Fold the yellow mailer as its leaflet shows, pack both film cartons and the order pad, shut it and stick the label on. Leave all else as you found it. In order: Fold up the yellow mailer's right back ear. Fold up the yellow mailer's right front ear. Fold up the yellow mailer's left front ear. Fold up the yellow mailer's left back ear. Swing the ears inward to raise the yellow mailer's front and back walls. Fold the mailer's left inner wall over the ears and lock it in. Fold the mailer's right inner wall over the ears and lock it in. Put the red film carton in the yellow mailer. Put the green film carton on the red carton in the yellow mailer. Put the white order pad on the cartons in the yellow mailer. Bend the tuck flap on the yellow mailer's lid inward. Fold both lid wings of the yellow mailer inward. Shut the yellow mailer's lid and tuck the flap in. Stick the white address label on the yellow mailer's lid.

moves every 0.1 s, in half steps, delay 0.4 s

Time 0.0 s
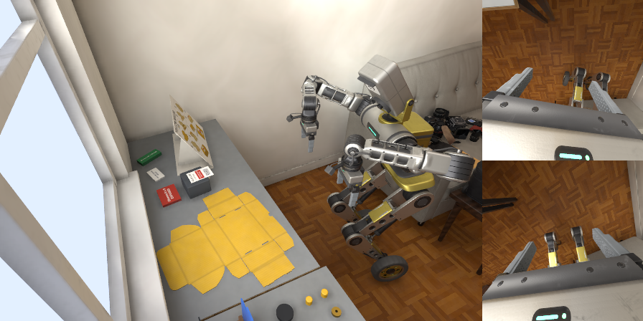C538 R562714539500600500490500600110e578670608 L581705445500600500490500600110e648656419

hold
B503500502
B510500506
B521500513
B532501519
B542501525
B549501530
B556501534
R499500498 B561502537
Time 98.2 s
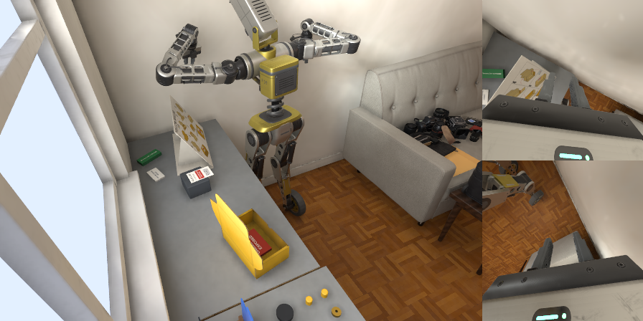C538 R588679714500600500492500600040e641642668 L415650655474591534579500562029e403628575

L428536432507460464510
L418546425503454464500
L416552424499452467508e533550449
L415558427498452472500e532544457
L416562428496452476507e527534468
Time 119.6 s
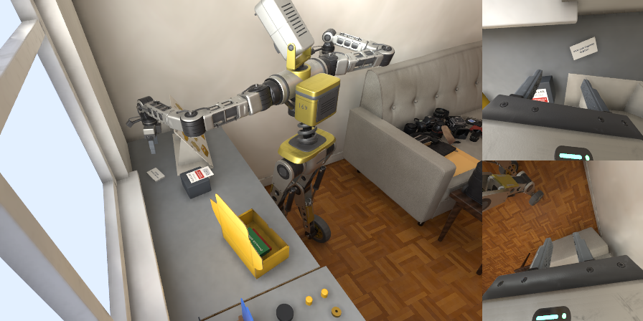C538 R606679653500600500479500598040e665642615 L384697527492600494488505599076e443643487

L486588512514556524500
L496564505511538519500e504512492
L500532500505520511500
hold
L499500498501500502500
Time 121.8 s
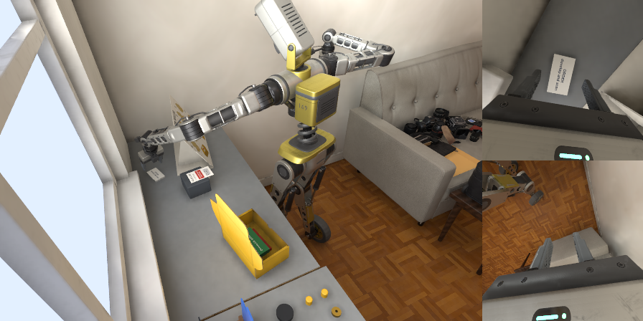C538 R606679653500600500479500598040e665642615 L368736542476593527575500566080e440656497

L500516500
L500506500
hold
hold
L500500500500502500495
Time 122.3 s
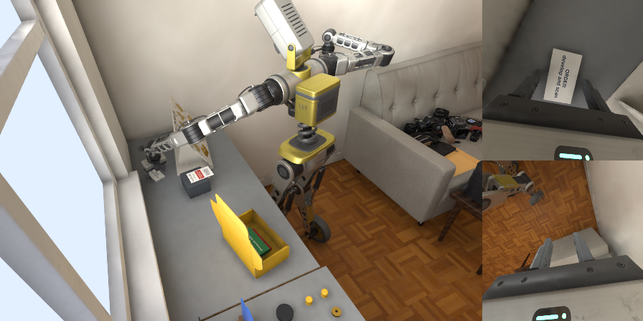C538 R606679653500600500479500598040e665642615 L368749542476593527575500566080e440663502

hold
L500500500500500500495
hold
L500500500500500500495
hold
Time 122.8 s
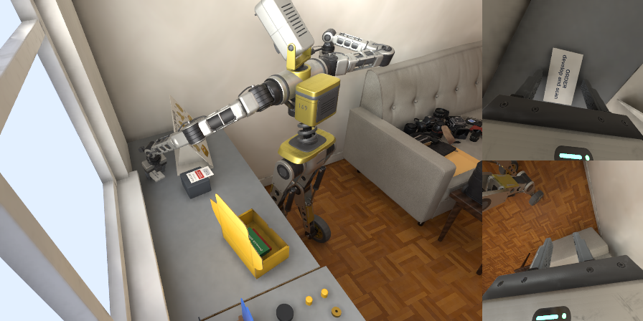C538 R606679653500600500479500598040e665642615 L368749542476593527576500565075e440664503

L500500500500500500495
hold
L500496500500500500495
L500484500
L500466500500500500495
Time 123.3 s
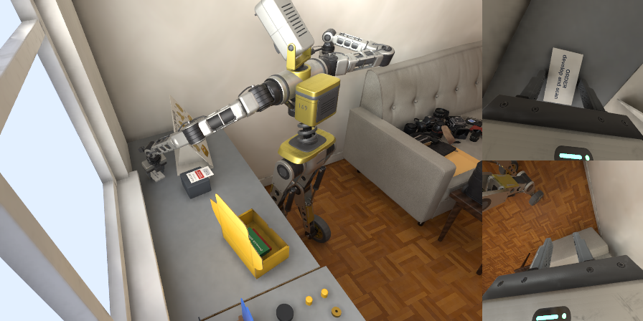C538 R606679653500600500479500598040e665642615 L368749542476593527576500565060e440664503

L500446500
L500430500
L500422500
L500424500
L500438500
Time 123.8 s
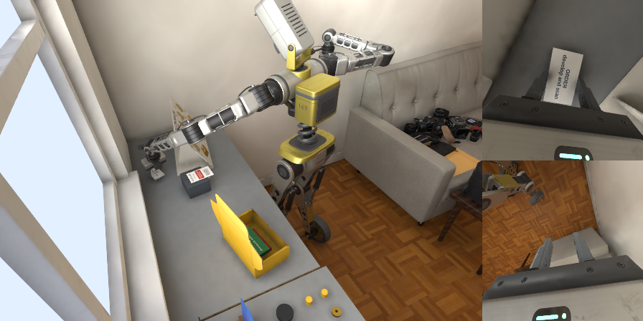C538 R606679653500600500479500598040e665642615 L368744542477593527576500565055e440661501

L500458500
L501478502
hold
hold
hold
